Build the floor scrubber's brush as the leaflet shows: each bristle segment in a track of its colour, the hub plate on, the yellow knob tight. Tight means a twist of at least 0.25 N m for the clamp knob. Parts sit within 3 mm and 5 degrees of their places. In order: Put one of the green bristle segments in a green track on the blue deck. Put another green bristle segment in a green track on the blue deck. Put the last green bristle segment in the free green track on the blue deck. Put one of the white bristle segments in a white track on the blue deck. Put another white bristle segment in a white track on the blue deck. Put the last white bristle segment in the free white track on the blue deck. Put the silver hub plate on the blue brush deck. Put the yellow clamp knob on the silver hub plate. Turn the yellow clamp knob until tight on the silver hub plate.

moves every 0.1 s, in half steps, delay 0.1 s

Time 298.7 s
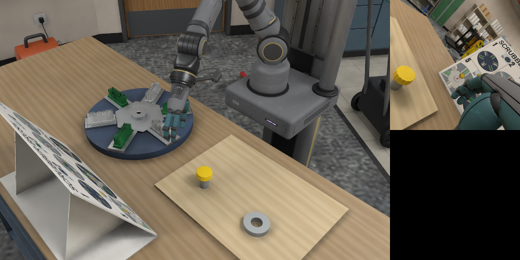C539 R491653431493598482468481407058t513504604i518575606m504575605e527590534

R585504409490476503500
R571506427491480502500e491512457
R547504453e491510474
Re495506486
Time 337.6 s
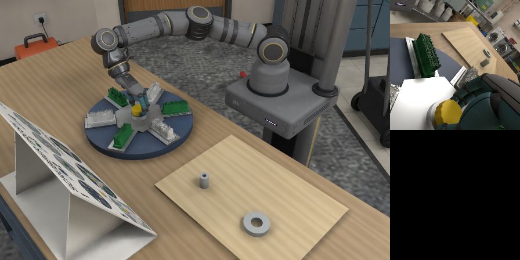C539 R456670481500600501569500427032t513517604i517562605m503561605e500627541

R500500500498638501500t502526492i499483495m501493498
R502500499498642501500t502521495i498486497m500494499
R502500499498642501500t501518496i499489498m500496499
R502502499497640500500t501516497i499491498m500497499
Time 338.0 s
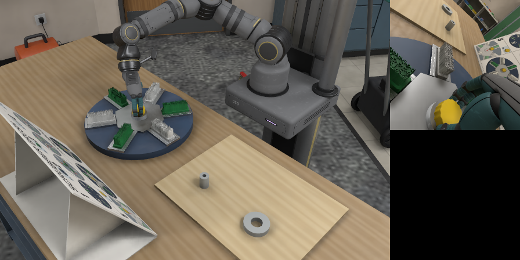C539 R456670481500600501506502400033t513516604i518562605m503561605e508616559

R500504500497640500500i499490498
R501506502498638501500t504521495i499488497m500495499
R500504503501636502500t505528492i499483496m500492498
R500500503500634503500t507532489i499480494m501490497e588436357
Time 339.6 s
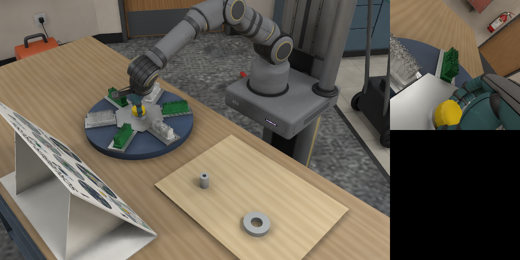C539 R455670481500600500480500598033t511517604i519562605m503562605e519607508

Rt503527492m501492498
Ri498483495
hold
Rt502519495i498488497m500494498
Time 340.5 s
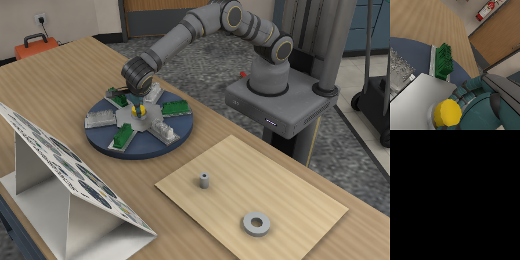C539 R456670481500600500485500599036t512515604i520564605m503563605e518607507

Rt500493500i499506500m500506500
Rt500492500i499507500m500506500
Rt501495500i499505500
Ri499502500
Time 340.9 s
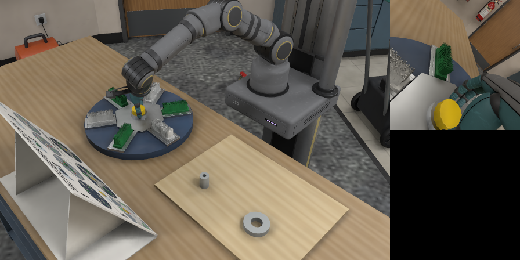C539 R456670481500600500485500599050t512508604i519571605m503570605e519607507

R498500501500490500500i499500500
R498500501500454500500
R500500503499412498500
R501498502499382498500
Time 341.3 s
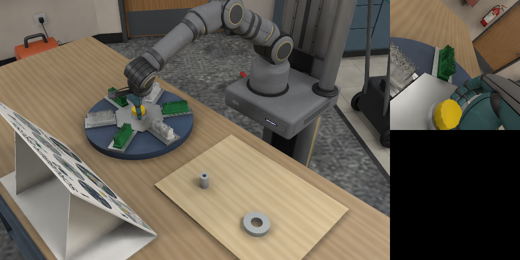C539 R455670481500600500473500596051t513508604i518571605m503571605e519606508

R503498500499366498500
R503498500500360500500
R503500500500360500500
R503500500500360500500e552452576
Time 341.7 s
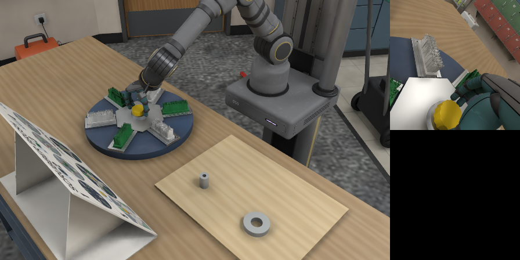C539 R455670481501600500417500555051t513508604i518571605m503571605e529593517

R503500500499360498500
R502500499499364498500
R500498500497370500500
R497500500497372502500
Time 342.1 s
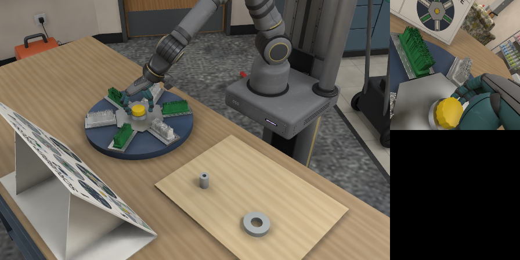C539 R457670481502600502401502483051t513508604i518571605m503571605e535587529

R496498501496372501500e427548637
R493494500496368501500
R491486502493364500500
R491482502492362499500
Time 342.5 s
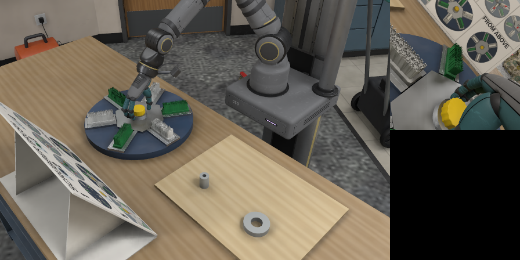C539 R457671480501600504444504418051t513507604i518571605m503571605e522596552

R492486503492360499500
R495492504493360498500
R495498504495358496500
R497502502498358497500
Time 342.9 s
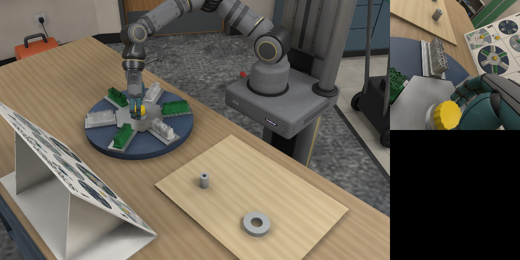C539 R456669481498600501516501401051t513507604i518571605m503571605e507617557

R498504501499360496500
R503504500499390496500
R506502501501430494500
hold
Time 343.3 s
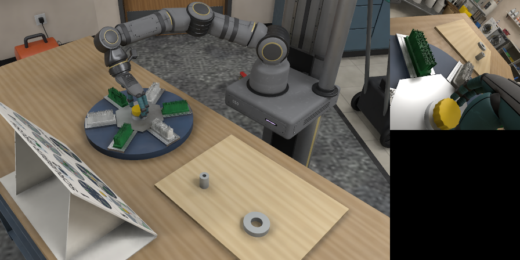C539 R455670480499600500569501428051t513507604i518571605m503571605e500626543

hold
hold
hold
Rt500502500i500499500m500499500
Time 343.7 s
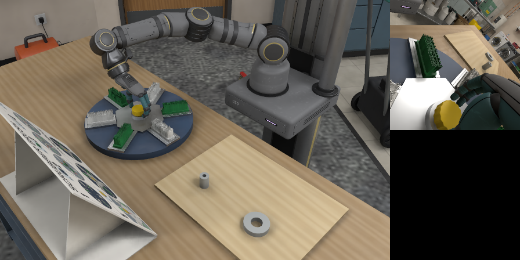C539 R456670481500600500575500434051t513507604i518571605m503571605e500628537

Rt500507500i500494500m500493500
Rt500512500i500488500m500488500
Rt500506500i500497500m500499500
Rt501518497i500489498m500496499
R500500500t503531490i499482495m500492497
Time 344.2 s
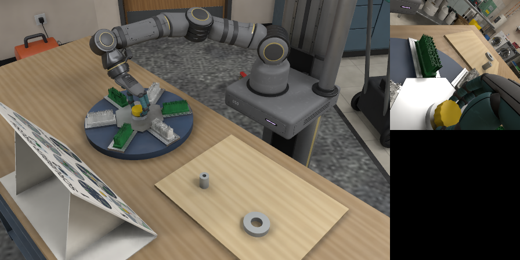C539 R456670481500600500575500434037t513515605i518564606m503564605e500628537

Rt504537484i499477492m500488496
Rt504536485
R500500497500502500500t504538484i499474491m501487497
R500500497500530500500t504537485
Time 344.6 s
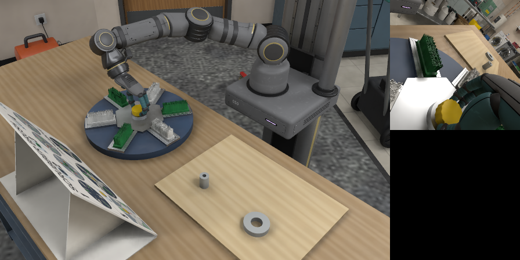C539 R456670481500600500575500434032t513518604i517562605m503562604e500628537

R500500497501572502500t504535485i500476492m501488497e521472594
R499500498500610503500t503532488i500480494m500491497
R500500500498632501500t502526492i500483496m500493498
R502500499497638500500t501522494i499486497m500494499
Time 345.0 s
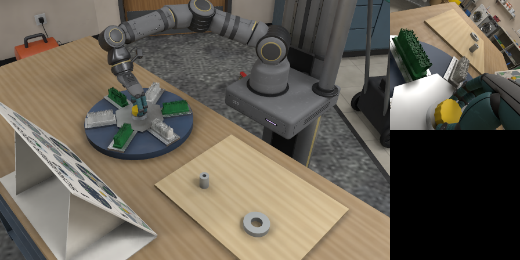C539 R456670481499600501537502407032t514517604i518562605m503561605e504622553

R502500499497642500500t500519495i499488498m501495499
R502502499497642500500t500517496i499489498m501496499
R502502499498642501500
R500504500500638500500t502521494i499488497m500494498
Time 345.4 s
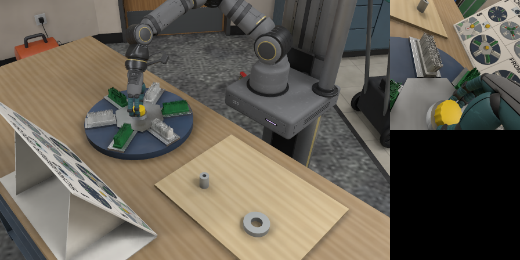C539 R456670481500600501462501407033t511516604i518562605m504562605e517603558

R498504501500634500500t504525493i499485496m500493498
R500502503498630501500t506529491i499482495m500491498
R500500503500630503500t507534487i499479493m500489497
R500498503500632503500t507536486i498477493m500488497e550478393
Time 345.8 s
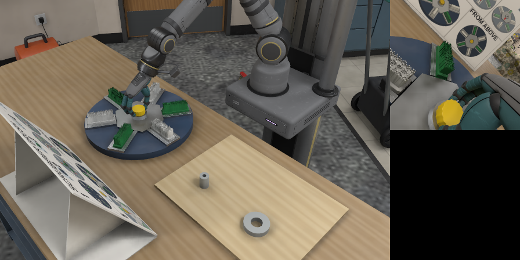C539 R456670480502600501411502455032t510518604i519562605m503563604e533587536

R497498502501636504500t507534487
R495498504501640504500i498475492m501486497
R497498502504642505500t505530488i499476493m501487497
R497498502504642505500t503529490i499479494m501489497
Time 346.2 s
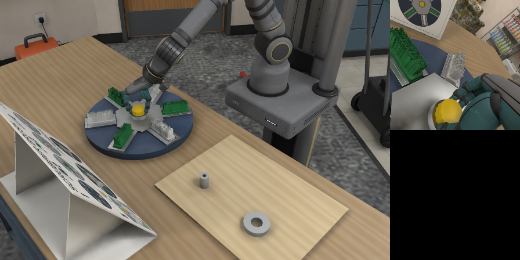C539 R456670481502600499404502527031t514518604i519562605m503562605e534588524

R498500501504642502500t502525492i498482496m501491498
R498500501504642502500t502522493i498485496m501493498e432578426
R501500502503642500500t501519495i498488497m501495499
R501500502503626500500t501518496i498489498
